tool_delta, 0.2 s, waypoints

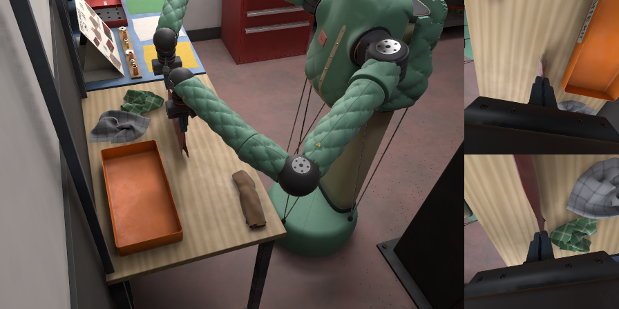R -206 998 1342, 0 100 1, -95 0 -31, 3. L -125 998 1092, 0 100 0, -95 0 -32, 3. Base. Camera 2011, 4 72 70, 100 -5 0

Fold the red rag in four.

R500504498500500500498 L501504498500500501503 B500500500
